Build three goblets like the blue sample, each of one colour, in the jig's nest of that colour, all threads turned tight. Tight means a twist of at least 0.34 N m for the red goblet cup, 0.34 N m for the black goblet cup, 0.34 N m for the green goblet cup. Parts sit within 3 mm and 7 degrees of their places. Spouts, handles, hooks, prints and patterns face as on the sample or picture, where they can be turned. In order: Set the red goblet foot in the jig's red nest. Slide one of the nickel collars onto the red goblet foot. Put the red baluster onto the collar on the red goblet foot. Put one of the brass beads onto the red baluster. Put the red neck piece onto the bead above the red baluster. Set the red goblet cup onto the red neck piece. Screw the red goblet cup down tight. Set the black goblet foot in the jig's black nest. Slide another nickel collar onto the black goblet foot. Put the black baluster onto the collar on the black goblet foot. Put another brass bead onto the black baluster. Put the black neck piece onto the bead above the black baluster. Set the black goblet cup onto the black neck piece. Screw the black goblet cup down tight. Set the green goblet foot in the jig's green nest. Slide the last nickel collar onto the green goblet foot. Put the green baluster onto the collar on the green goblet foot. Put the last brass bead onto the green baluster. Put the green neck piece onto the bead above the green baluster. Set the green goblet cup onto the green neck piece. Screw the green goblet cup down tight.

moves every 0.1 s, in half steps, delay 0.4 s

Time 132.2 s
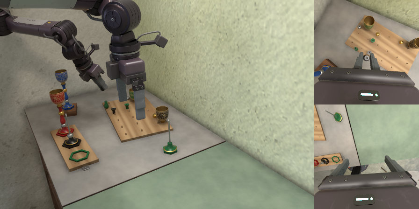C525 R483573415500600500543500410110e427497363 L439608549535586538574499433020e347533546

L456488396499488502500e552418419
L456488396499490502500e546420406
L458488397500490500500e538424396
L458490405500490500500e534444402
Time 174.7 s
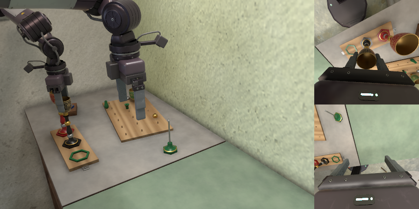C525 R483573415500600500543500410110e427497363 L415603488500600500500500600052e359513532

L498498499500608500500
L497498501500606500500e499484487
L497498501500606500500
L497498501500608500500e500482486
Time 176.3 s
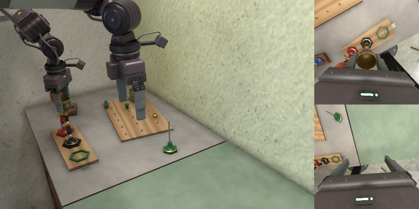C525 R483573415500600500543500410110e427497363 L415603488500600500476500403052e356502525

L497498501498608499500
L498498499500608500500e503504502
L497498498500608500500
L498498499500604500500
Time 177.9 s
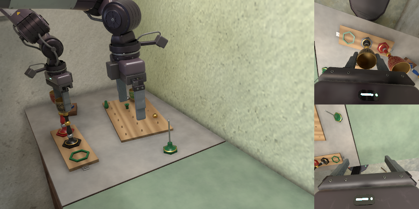C525 R483573415500600500543500410110e427497363 L415603488500600500434500575052e355500523

L497500501498468499500
L498498499498438499500
L496500499499414502500e509512508
L497500501500398500500
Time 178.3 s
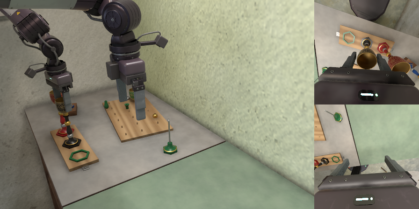C525 R483573415500600500543500410110e427497363 L415603488500600500433500575062e355500523

L498498499500394500500
L497498501500394500500
L497500501500392500500e508516510
L498500499500392500500
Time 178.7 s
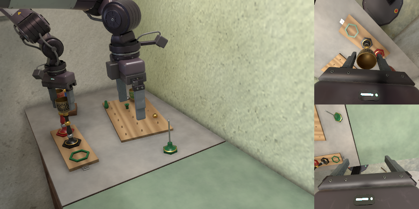C525 R483573415500600500543500410110e427497363 L415603488500600500405500531062e356502525

L497498498500392500500
L498498499500394500500
L497500501500394500500e506516509
L497500501500392500500
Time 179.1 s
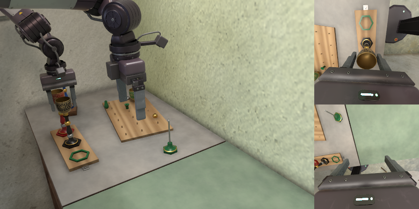C525 R483573415500600500543500410110e427497363 L415603488500600500413500451062e357505528

L498498499500392500500
L497498501500392500500e506514506
L497500501500394500500
L498498499500394500500e502498497
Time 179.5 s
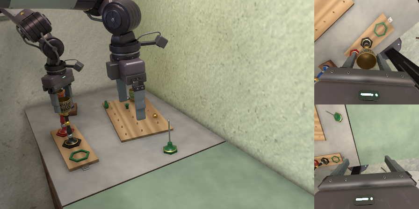C525 R483573415500600500543500410110e427497363 L415603488500600500476500403062e358509531

L498498499500392500500e501492496
L497498498500392500500
L497500498500392500500e506502499
L497500501500394500500e504494493
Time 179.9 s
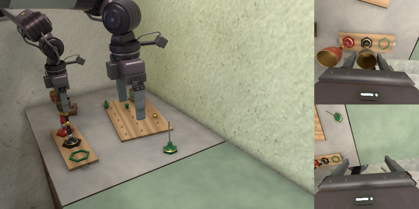C525 R483573415500600500543500410110e427497363 L415603488500600500546500411062e358513533

L497498501500394500500
L497498501500392500500e504506501
L498500499500392500500e503494492
L498500499500392500500
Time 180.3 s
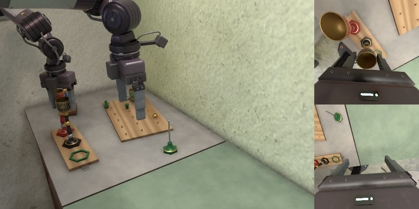C525 R483573415500600500543500410110e427497363 L415603488500600500599500484062e358512532

L498498499500392500500e505508503
L497498501500394500500e502494497
L497500501500394500500e502494497
L498500499500396500500
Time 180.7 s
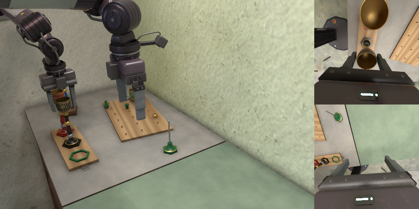C525 R483573415500600500543500410110e427497363 L415603488500600500579500562062e358512532

L498498499498410499500e504512505
L497498501498432499500
L497498501500462500500
hold
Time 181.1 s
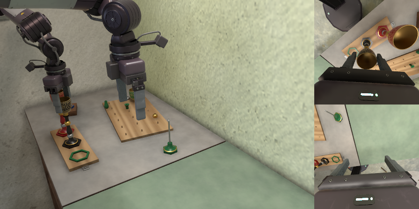C525 R483573415500600500543500410110e427497363 L415603488500600500519500598062e359512532

hold
L497500498500500500485
hold
hold
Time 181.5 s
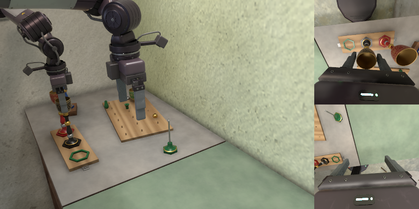C525 R483573415500600500543500410110e427497363 L415603488500600500467500594062e359514533

hold
hold
hold
L497498501500500500494
hold
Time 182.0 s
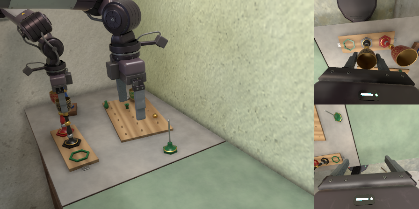C525 R483573415500600500543500410110e427497363 L415603488500600500466500594053e359514533

L498498499500506500500
L498498499500532500500
L498498499500564500500e500488493
L498498499500586500500
L498498499500600500500
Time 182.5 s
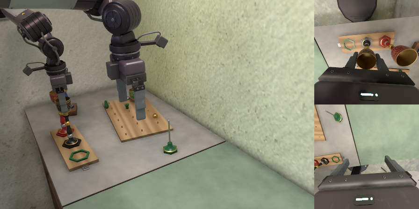C525 R483573415500600500543500410110e427497363 L415603488500600500466500594052e359514533

L498498499500606500500e499484490
L498498499500608500500
L498498499501608498500e498484489
L498498499501608498500
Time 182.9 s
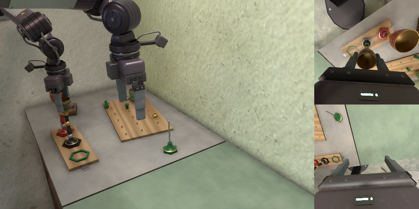C525 R483573415500600500543500410110e427497363 L415603488500600500509500600052e358512532

L498498499500608500500e499484487
L497498501500606500500
L497498501498606499500e497482486
L498498499501608498500
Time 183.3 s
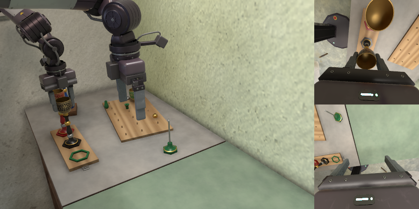C525 R483573415500600500543500410110e427497363 L415603488500600500579500561052e358509530

L498498499501608498500
L498498499500608500500e498484484
L498498499498608499500e501496496
L498498499498606499500
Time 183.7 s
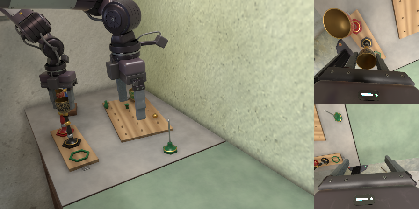C525 R483573415500600500543500410110e427497363 L415603488499600500596500474052e357505527

L498498499498606499500e502504504
L497498498498608499500e501508506
L497498498498608499500
L497498498498608499500e502504504
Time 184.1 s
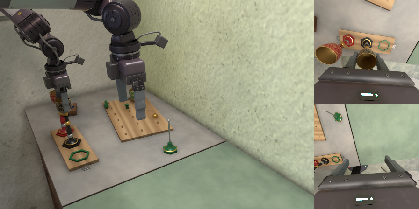C525 R483573415500600500543500410110e427497363 L415603488499600500546501411052e356502525

L497498498498608499500
L498498499498608499500
L498498499499606502500e506506502
L497498501500606500500
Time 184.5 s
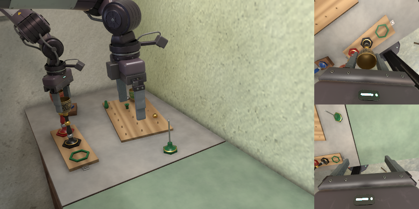C525 R483573415500600500543500410110e427497363 L415603488500600500466500406052e356502525

L497498501500608500500e503502499
L497498501500608500500e506502499
L498498499500608500500
L498498499500604500500
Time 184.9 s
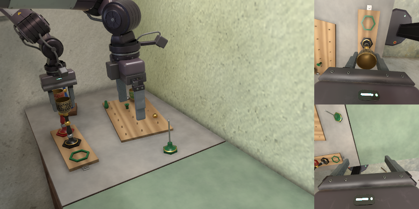C525 R483573415500600500543500410110e427497363 L415603488500600500412500452052e356502525

L498498499501588498500
L497498501501568498500
L497498501500538500500
L498498499500514500500
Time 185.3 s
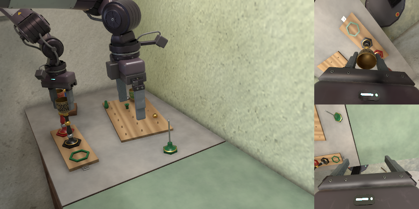C525 R483573415500600500543500410110e427497363 L415603488500600500409500541052e356502525

hold
hold
L497498501500498500510
hold
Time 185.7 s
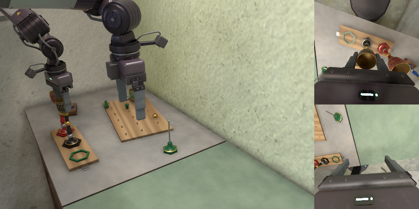C525 R483573415500600500543500410110e427497363 L415603488500600500434500575052e355499523

hold
hold
L498500499500496500500
L498500499500468500500
L497498501500438500500
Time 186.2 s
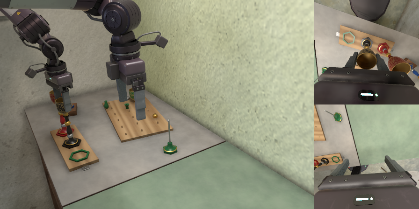C525 R483573415500600500543500410110e427497363 L415603488500600500434500575061e355499523

L497498501500414500500e506512509
L497500501500398500500
L497500498500394500500
L497500498500394500500
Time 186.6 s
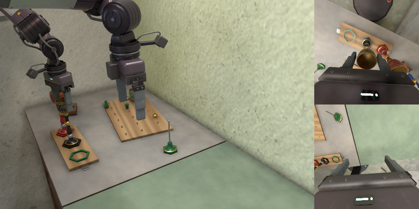C525 R483573415500600500543500410110e427497363 L415603488500600500422500562062e356500523

L498498499500392500500e507516512
L497498501500392500500
L497500501500394500500
L498500499500394500500
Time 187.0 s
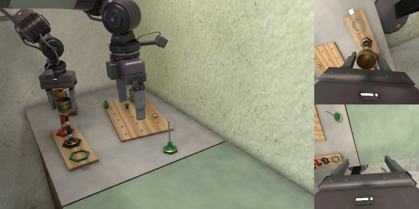C525 R483573415500600500543500410110e427497363 L415603488500600500400500501062e356503526

L498498499500392500500e507514507
L497498501500392500500
L497498501500392500500
L498500499500392500500e506514506
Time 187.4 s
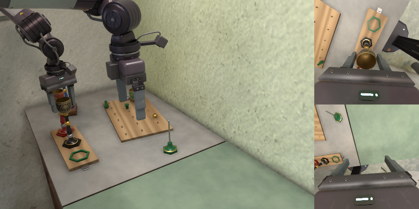C525 R483573415500600500543500410110e427497363 L415603488500600500439500421062e357508529

L498500499500394500500
L498498499502394501500e506502499
L497498501500392500500e504496493
L498498499500392500500
